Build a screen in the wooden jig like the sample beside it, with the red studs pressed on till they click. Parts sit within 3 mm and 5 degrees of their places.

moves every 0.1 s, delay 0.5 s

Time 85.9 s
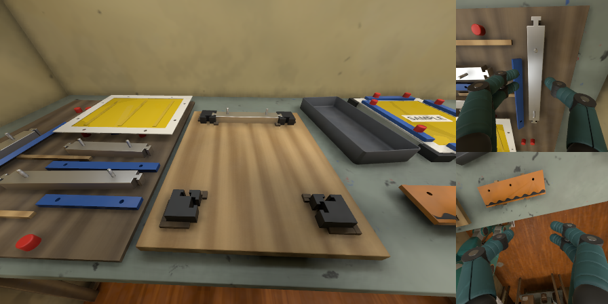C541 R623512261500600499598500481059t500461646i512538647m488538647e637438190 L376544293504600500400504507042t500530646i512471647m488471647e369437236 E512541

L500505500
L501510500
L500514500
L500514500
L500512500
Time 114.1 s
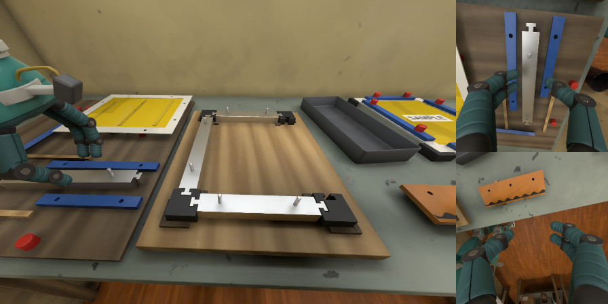C541 R623512261500600499598500481059t500461646i512538647m488538647e638438189 L443544291500600504501504400042t500530646i512471646m488471647e376466263 E512541

L501505502t500496499i500502500m500502500
L500509503t500489497i500507498m500507498
L500512503t500498500i500502500m500502500
L500513502t500491498i500507499m500508499
L500512500t500503501i500499501m500500501
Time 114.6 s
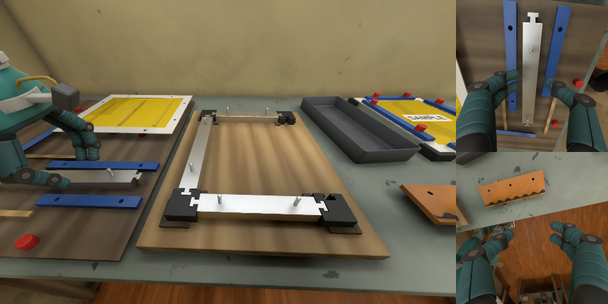C541 R623512261500600499598500481059t500461646i512538647m488538647e637438189 L441546292500600504501504400042t500530646i512471646m488471647e375466262 E512541

L500509500t500499501i500502501m500502501
L500506500t500503502i500499501m500499501
L500504500t500489497i500508498m500509498
Lt500477491i500518494m500518494
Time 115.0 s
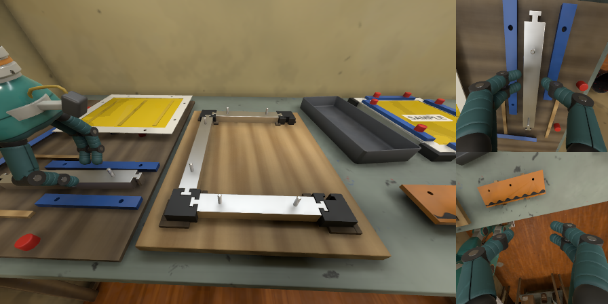C541 R623512261500600499598500481059t500461646i512538647m488538647e637438189 L442549293500600504501504400031t500523644i512476646m488475646e376468263 E512541

Lt500499500i500501500m500501500
Lt500489497i500509498m500509498
Lt500478491i500517494m500518494
Lt500471485i500523491m500524490
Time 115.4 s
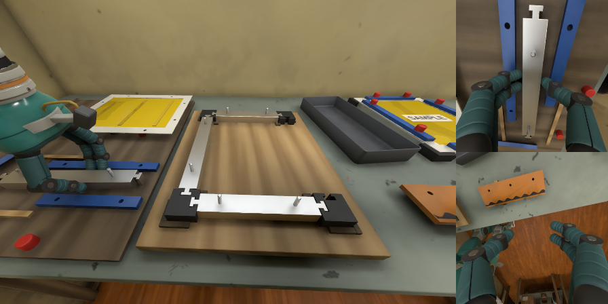C541 R623512261500600499598500481059t500461646i512538647m488538647e637438189 L442553293500600504501504400030t500523645i512477647m488476647e376471264 E512541

hold
L500499500t500472486i500523491
L501492500500501500500i500524491m500524490
L505482501500502500500
L516472502500507500500
L530467504500513500500e516495521
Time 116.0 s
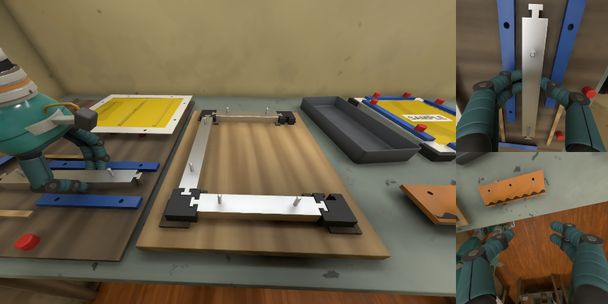C541 R623512261500600499598500481059t500461646i512538647m488538647e637438189 L442553293500600504501504400024t500520645i512479646m488479646e376471263 E512541

L545470505500520501500
L555477506500525501500
L560488505500527500500
L561496505500527500500
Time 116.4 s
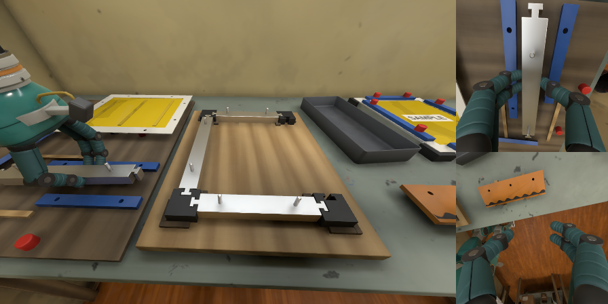C541 R623512261500600499598500481059t500461646i512538647m488538647e638438189 L443549293500600504499504400024t500520645i512479646m488479646e376469264 E512541

L561499506501527500500
L561499506501528500500
L561499506501528500500e558504525
L560500506500527500500
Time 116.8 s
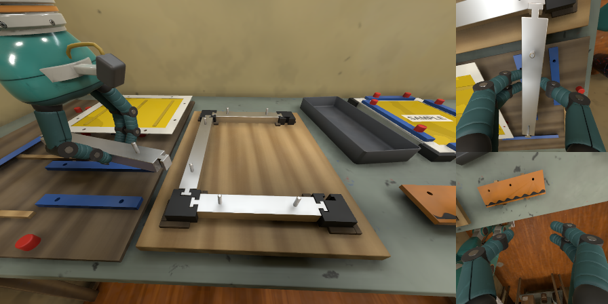C541 R623512261500600499598500481059t500461646i512538647m488538647e637438189 L463538295501600504468504405024t500520645i512479646m488479646e387471276 E512541

L560499506500527500500
L561499505501527499500
L561499506501527499500
L560500506501527499500
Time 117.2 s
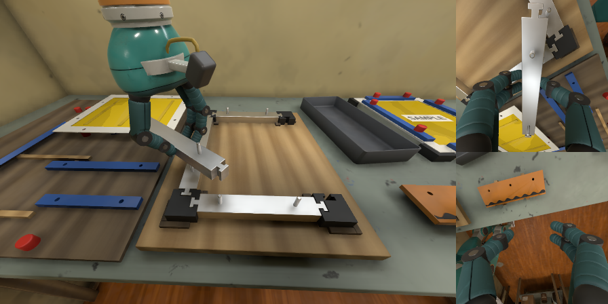C541 R623512261500600499598500481059t500461646i512538647m488538647e637438189 L490537298503600503432504426024t500520645i512479646m488479646e410478291 E512541

L556499505501526499500
L550500505501523500500
L539501504501518500500
L527504503501512499500
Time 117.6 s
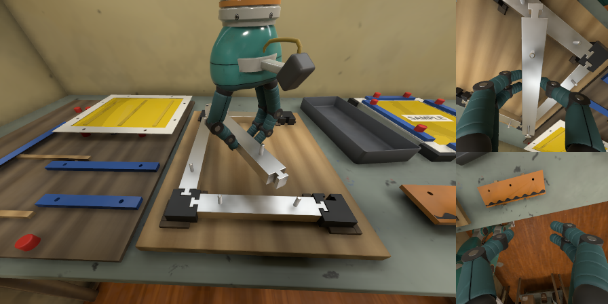C541 R623512261500600499598500481059t500461646i512538647m488538647e637438189 L516537300504600502409505459024t500519645i512479646m488479646e436479298 E512541

L514509502501507499500
L505513501
L502512500
L500509500
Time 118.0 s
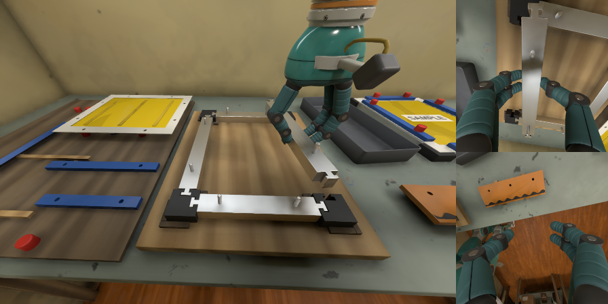C541 R623512261500600499598500481059t500461646i512538647m488538647e637438190 L539538303504600501400504494024t500519645i512479646m488479646e459477297 E512541

L500505500
hold
L500500500
hold
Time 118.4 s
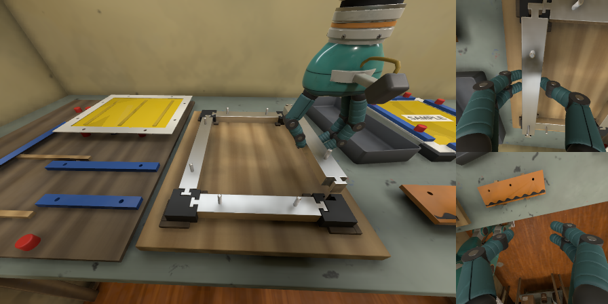C541 R623512261500600499598500481059t500461646i512538647m488538647e637438189 L544542303505600501400505503024t500519645i512479646m488479646e467479295 E512541

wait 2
L500496500
L500493500e499493502
L500489500e499491502
L499487500500501500500e498492502
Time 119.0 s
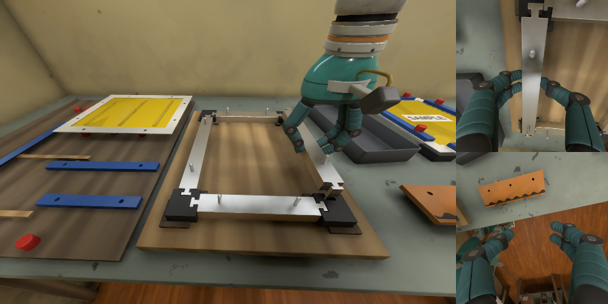C541 R623512261500600499598500481059t500461646i512538647m488538647e637438189 L544544303505600501400505503024t500519645i512479646m488479646e468480295 E512541

L495488500500503500500e495494503
L489492501500505500500e489495504
L475495502500512500500
L460497504499519500500
L451500504499523501500
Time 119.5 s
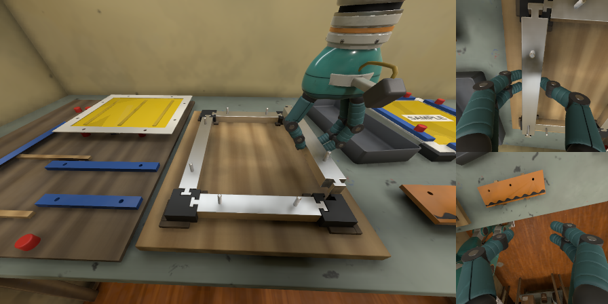C541 R623512261500600499598500481059t500461646i512538647m488538647e637438189 L544541303505600501400505502024t500519645i512479646m488479646e467478295 E512541

L450500504499524501500
L458500503499521501500
L469499503500516501500
L482499502500510501500
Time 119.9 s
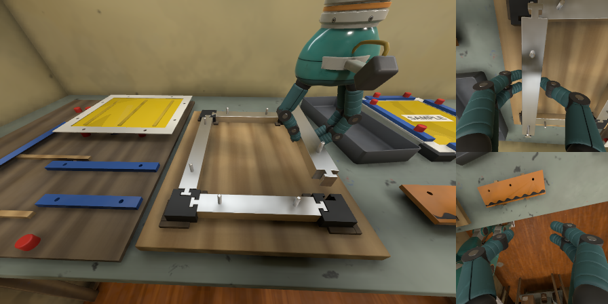C541 R623512261500600499598500481059t500461646i512538647m488538647e637438189 L539538304505600501401505512024t500519645i512479646m488479646e461476297 E512541

L491500501
L497502500500501500500
L499504500
L500510500
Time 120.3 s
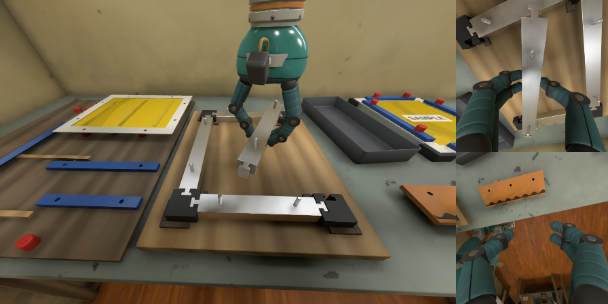C541 R623512261500600499598500481059t500461646i512538647m488538647e638438189 L519538305504600498410505544024t500520645i512479646m488479646e442476299 E512541

L500516500
L500521500
L500521500
L501517500
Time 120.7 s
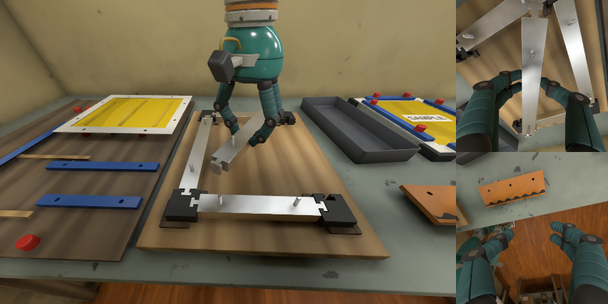C541 R623512261500600499598500481059t500461646i512538647m488538647e637438189 L514538306504600497415504552024t500519645i512479646m488479646e438476299 E512541

L500513500
L500507500
L500504499
hold
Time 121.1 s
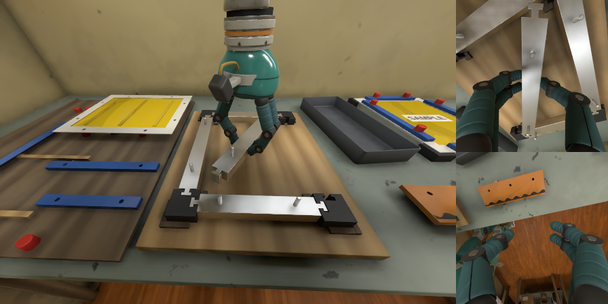C541 R623512261500600499598500481059t500461646i512538647m488538647e637438190 L513544306503600497415504552024t500519645i512479646m488479646e438479298 E512541

hold
Lt500479491i500518493m500519493
Lt500493497i500507498m500507498
Lt500501500i500499500m500499500
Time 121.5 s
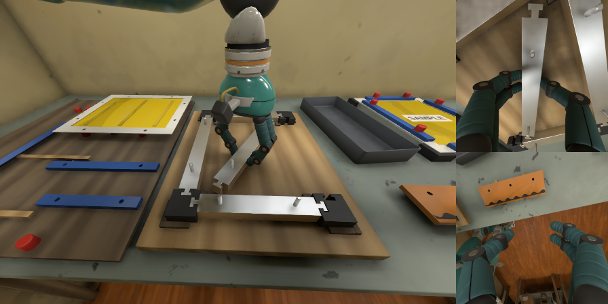C541 R623512261500600499598500481059t500461646i512538647m488538647e637438189 L514550306503600497415504552024t500519645i512479646m488479646e438483298 E512541

Lt500502500i500498500m500498500
Lt500502500i500496500m500496500
Lt500503500i500496500m500496500
Lt500507500i500494500m500494500
Li500496500m500496500
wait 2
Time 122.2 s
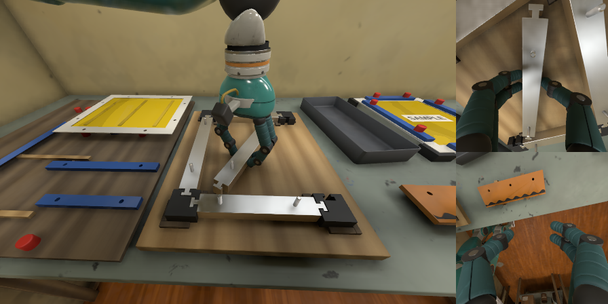C541 R623512261500600499598500481059t500461646i512538647m488538647e637438190 L514551306504600497415504552029t500523645i512477646m488477647e438483298 E512541

hold
hold
hold
L500495500
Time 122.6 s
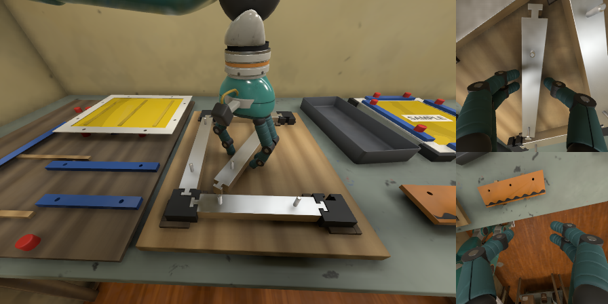C541 R623512261500600499598500481059t500461646i512538647m488538647e637438190 L514551306504600497415504552040t500529645i512472646m488472647e438483298 E512541

L500489500e500490502
L500481501
L500477501
L500482500
L500489500
L500495500
hold
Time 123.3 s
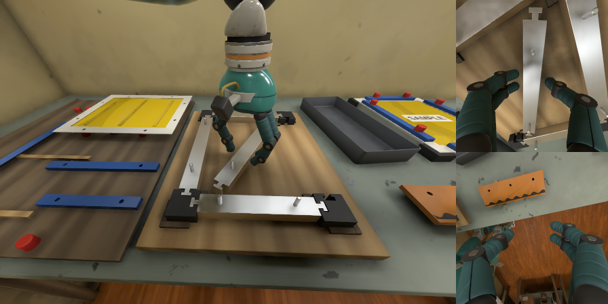C541 R623512261500600499598500481059t500461646i512538647m488538647e637438189 L514548305504600497415504552042t500530645i512471646m488471647e438481298 E512541

hold
L500507500
L501513499
L501517499
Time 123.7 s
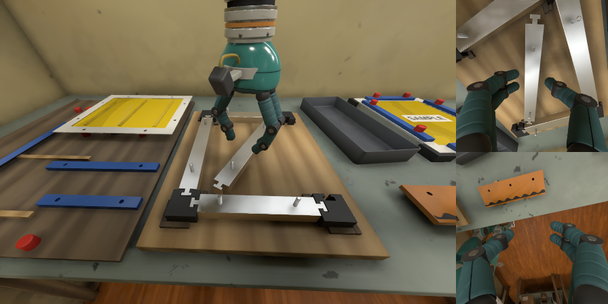C541 R623512261500600499598500481059t500461646i512538647m488538647e637438190 L514541306504600498415504552042t500530645i512471646m488471647e438477299 E512541

L500516500
L499515500
L500512500t500497500i500504500m500504500
L500508500t500489500i500512500m500512500
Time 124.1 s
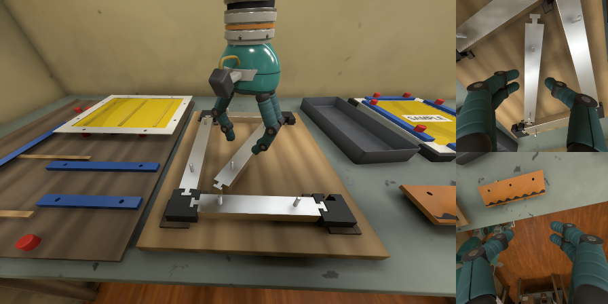C541 R623512261500600499598500481059t500461646i512538647m488538647e637438190 L514543306503600497415504552042t500530645i512471646m488471647e438477299 E512541

L500504500
L500502500t500498500i500502500m500502500
Lt500490496i500507497m500508497
Lt500478490i500516493m500516493
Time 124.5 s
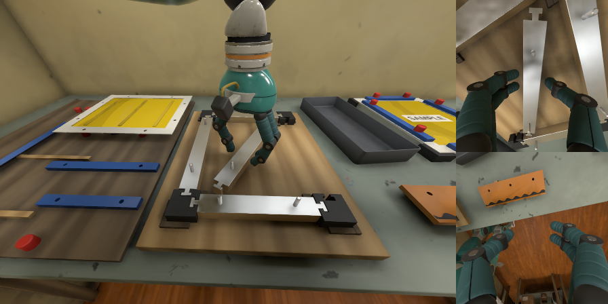C541 R623512261500600499598500481059t500461646i512538647m488538647e637438190 L514549305503600497415504552041t500530645i512471646m488471647e438481298 E512541

Lt500472486i500522491m500522491
Lt500473487
Lt500473487i500522492m500522491
hold
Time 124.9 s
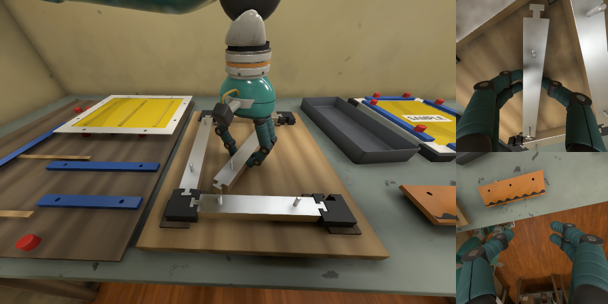C541 R623512261500600499598500481059t500461646i512538647m488538647e637438190 L514551306504600498415504552028t500523645i512479647m488479647e438482298 E512541

hold
L501492500
L502483500500499499500
L510475499500495499500
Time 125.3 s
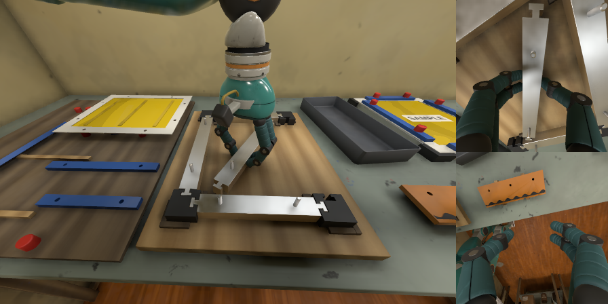C541 R623512261500600499598500481059t500461646i512538647m488538647e637438190 L514551305504600497415504552024t500521644i512480646m488480646e438482298 E512541

L521472499501490500500
L535478498501483500500
L546488497501478500500
L549496496501477500500
L546498496501479500500e545497494
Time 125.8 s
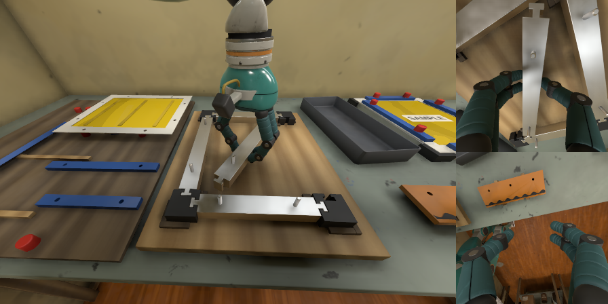C541 R623512261500600499598500481059t500461646i512538647m488538647e637438189 L514547305504600497414505551024t500521644i512480646m488480646e438481298 E512541

L535500497501484500500
L523502498501489500500
L512506499500493500500
L506511500500497499500
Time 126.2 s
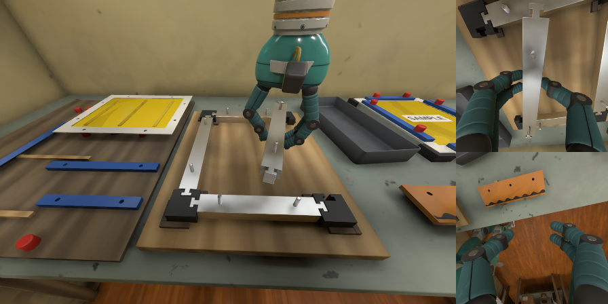C541 R623512261500600499598500481059t500461646i512538647m488538647e637438190 L530539304504600499404504527024t500521644i512480646m488480646e451478298 E512541

L502512500
L500508500
L499504500
L500502500501500500500
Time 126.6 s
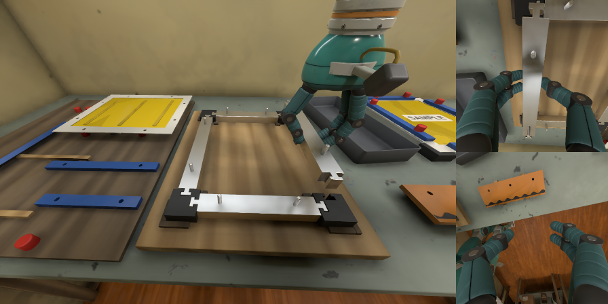C541 R623512261500600499598500481059t500461646i512538647m488538647e637438189 L544539303504600501400504505024t500521644i512480646m488480646e467477296 E512541

hold
hold
hold
L500500500501500499500
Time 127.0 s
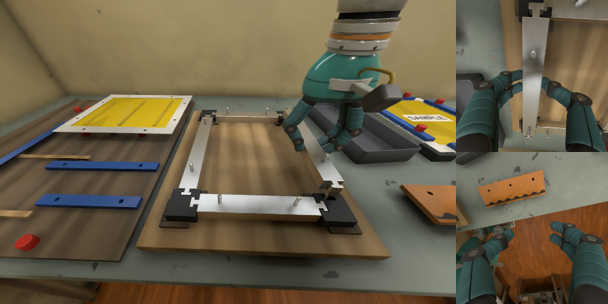C541 R623512261500600499598500481059t500461646i512538647m488538647e637438189 L545544303504600501400504504024t500521644i512480646m488480646e468480295 E512541

L500502500502500498500
L500503500503500498500
L499503500
L500503500501499500500
hold
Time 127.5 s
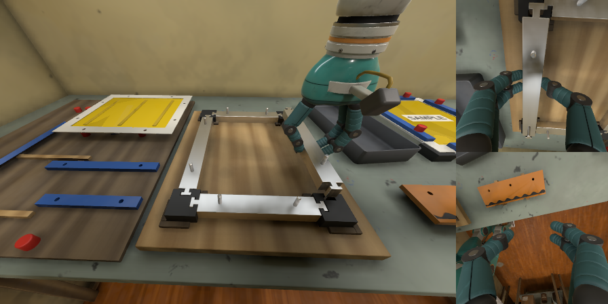C541 R623512261500600499598500481059t500461646i512538647m488538647e637438189 L545544303504600501400504504024t500521644i512480646m488480646e468480295 E512541

L501501500
L501501500500499500500
L501501500
L501501500
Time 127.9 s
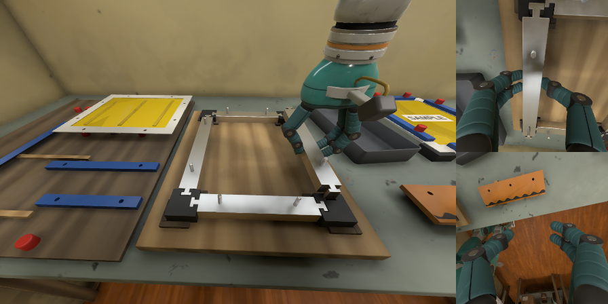C541 R623512261500600499598500481059t500461646i512538647m488538647e637438189 L545545303507600504400506504024t500521644i512480646m488480646e467481295 E512541

L500501500499500500500
L500502499
hold
L500501500500501500500
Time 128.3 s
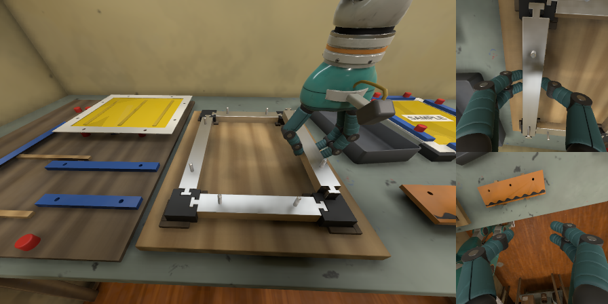C541 R623512261500600499598500481059t500461646i512538647m488538647e637438189 L545546303506600504400506502024t500521644i512480646m488480646e467481295 E512541

hold
L501501500500501500500
hold
L501501500500501500500
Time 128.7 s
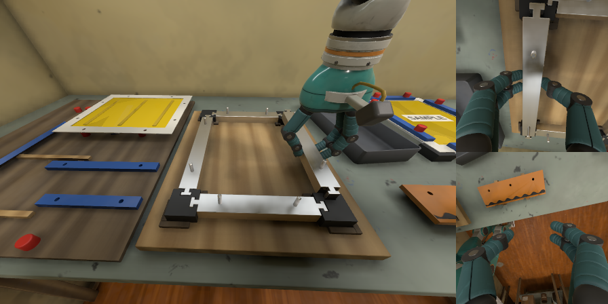C541 R623512261500600499598500481059t500461646i512538647m488538647e637438189 L545547303506600503400506502024t500521644i512480646m488480646e468482294 E512541

L501501500
L500502499499500500500
L500504499499499500500
L499505500
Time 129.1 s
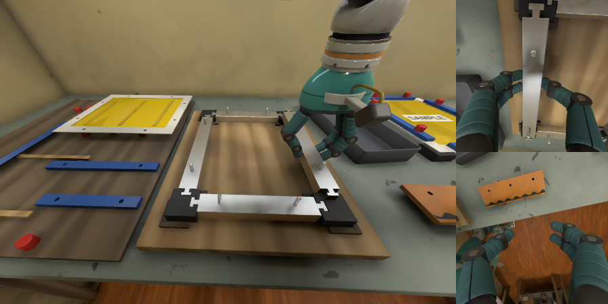C541 R623512261500600499598500481059t500461646i512538647m488538647e637438189 L545547303506600503400506503024t500521644i512480646m488480646e468482294 E512541

L499505501
L499506501
L500499500
L499499501
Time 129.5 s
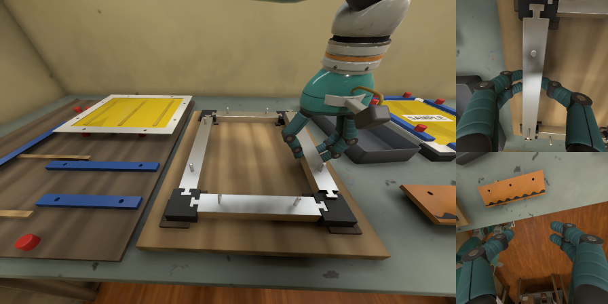C541 R623512261500600499598500481059t500461646i512538647m488538647e637438189 L546548303506600502400506504024t500521644i512480646m488480646e468482294 E512541

hold
hold
hold
hold
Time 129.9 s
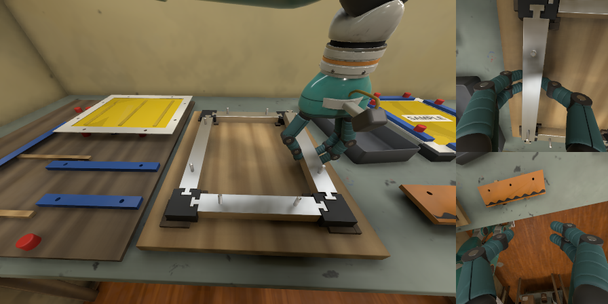C541 R623512261500600499598500481059t500461646i512538647m488538647e638438190 L546549303507600502400507503024t500521644i512480646m488480646e468483294 E512541

hold
L500499499499500500500
hold
L500501500
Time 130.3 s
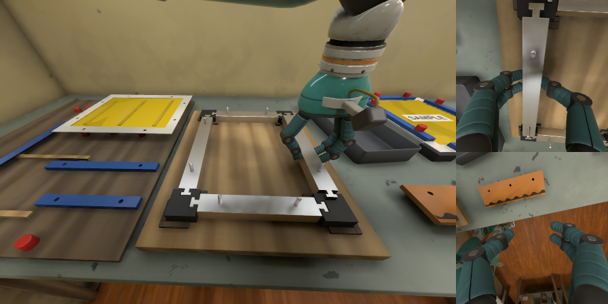C541 R623512261500600499598500481059t500461646i512538647m488538647e637438189 L545549303506600502400506503024t500521644i512480646m488480646e468483294 E512541

L500504500
L500505500
L499504501t500474488i500523490
L499503501
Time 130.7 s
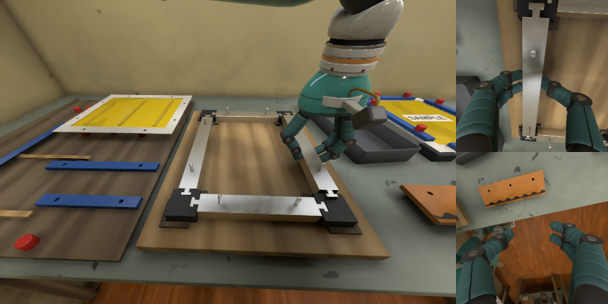C541 R623512261500600499598500481059t500461646i512538647m488538647e637438189 L545549303506600501400506503024t500521644i512480646m488480646e468483294 E512541

L500503501
L500502500
hold
hold
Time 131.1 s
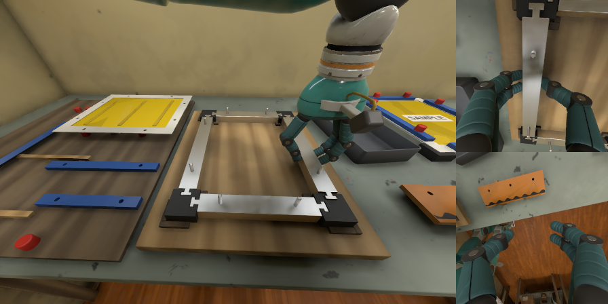C541 R623512261500600499598500481059t500461646i512538647m488538647e637438189 L545550303506600501400506503024t500521644i512480646m488480646e468484294 E512541

Lt500481493i500516494m500516494
L500502500t500494499i500505499m500505499
Lt500501500i500499500m500499500
Lt500502500i500498500m500498500
Lt500503500i500497500m500497500
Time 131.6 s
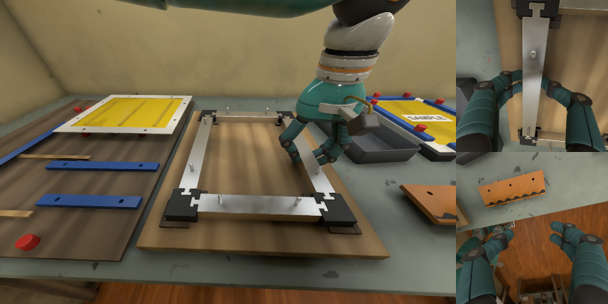C541 R623512261500600499598500481059t500461646i512538647m488538647e637438190 L545551304506600501400506503025t500521644i512480646m488480646e468484294 E512541

Lt500504500i500495500m500495500
Lt500507500i500494500m500494500
Lt500508501
R499500501 L500497500t500508501
R495500504 L499490500
R487500510500500501500 L496482502t500508500i500493500m500493500
R473501520 L487474507500501499500t500506500i500490500m500490500
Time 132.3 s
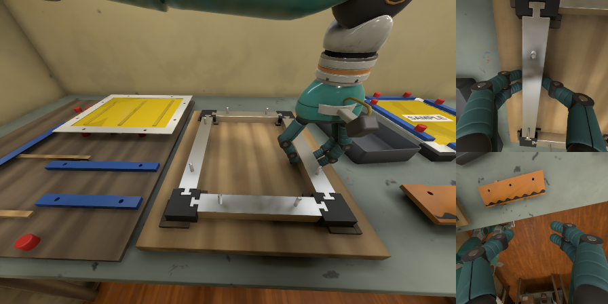C541 R623512261500600499598500481059t500461646i512538647m488538647e637438189 L545551303506600501400506503031t500524644i512476646m488476646e468484294 E512541

R461503530501501502500 L476471514499502498500
R451506536501501503500 L460477523499503497500m500495500
R447509539501501503500 L449487529499504497500
R446511540501501503500e488502558 L443495531499504497500e443495504
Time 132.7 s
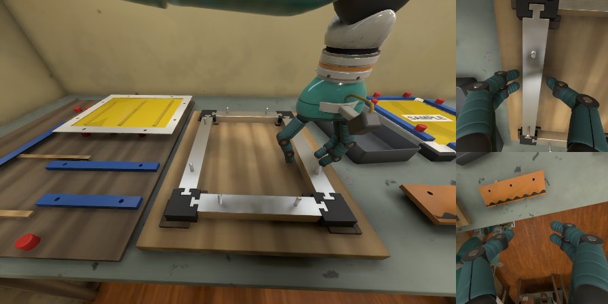C541 R623512262500600499598500481059t500461646i512538647m488538647e637438190 L545550303506600501400506503045t500533645i512472646m488472646e468484294 E512541

R447513540501501503500e483503558 L443499531499504496500e444496500
R447515540501501503500e479507557 L443500531499505496500
R447518539501501504500e476511554 L443501531499505497500
R447517539502501504500 L442499532500504497500
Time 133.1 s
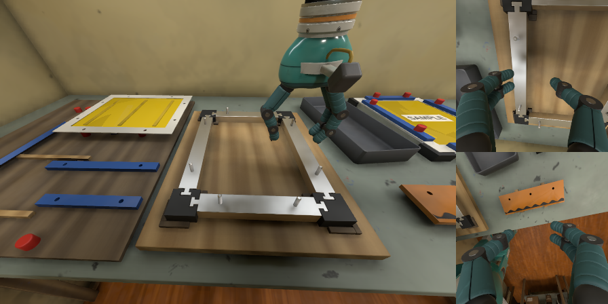C541 R607513273497600500598503480059t500461646i512538647m488538647e637439206 L535539309509600501401509506059t500539645i512463646m488463646e456479298 E512541

R447518539501501503500 L442501531499504497500
R447519540501501503500 L442501531499504497500
R447519540501501503500 L444500532499504496500
R447518539502501503500 L446500530499504497500
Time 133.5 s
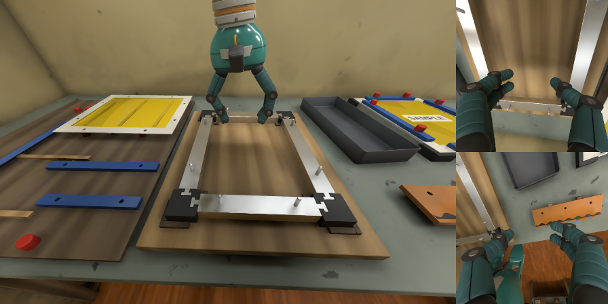C541 R584519290492600501597507479059t500461646i512538647m488538647e630441231 L510538322515599499402515512060t500539645i512462646m488462646e432478298 E512541

R447517539502501503500e453517535 L450502527499504497500
R449516538502501503500e451517531 L459505522500503498500
R454514534e453518525 L471508516500502499500
R463513527501500502500e460517517 L484509509500502499500
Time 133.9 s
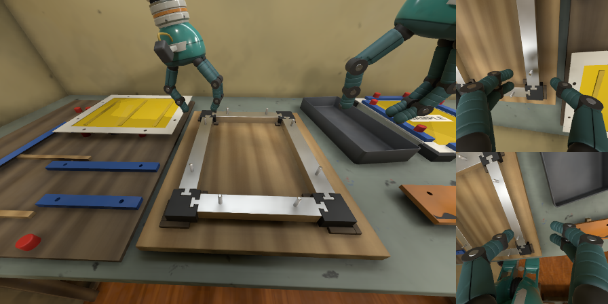C541 R561527308488599502597512477059t500461646i512538647m488538647e616448253 L486538336519598497404519518060t500539645i512462646m488462646e415477293 E512541

R474510520501500502500 L493507504
R486506512 L498503502
R493504505 L500502500
R498502502
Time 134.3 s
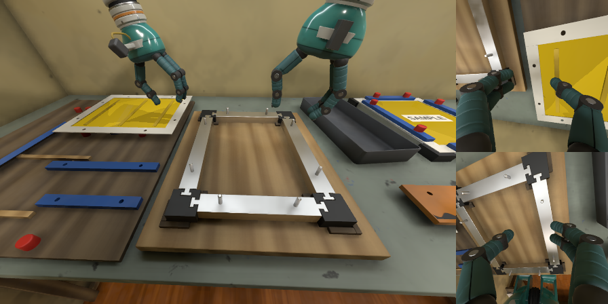C541 R538534324484599503596517476059t500461646i512538647m488538647e596456269 L464539347524597494406524523060t500539645i512462646m488462646e407477290 E512541

hold
hold
hold
B501501501
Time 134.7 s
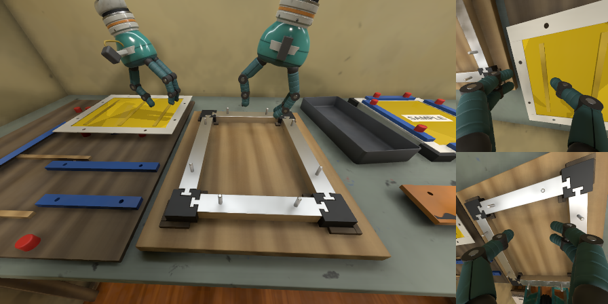C541 R526539333482598504595519476059t500461646i512538647m488538647e582462274 L460542350525597494406525524060t500539645i512462646m488462646e407478290 E512541

B503505505
B507512512
B511519520
R497501502500500500500 B515526526
B518530531
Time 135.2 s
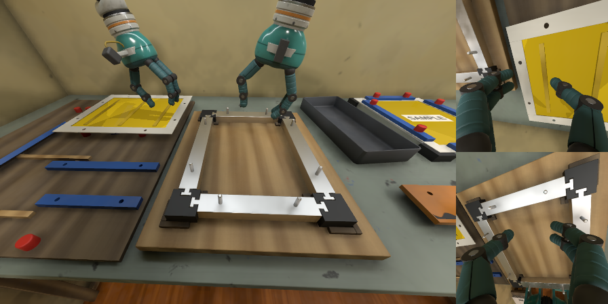C541 R525539334482598505595519476059t500461646i512538647m488538647e581462274 L460542350524597494406525524060t500539645i512462646m488462646e407478290 E512541

B520533534
B520534535
B519533534
B517530531
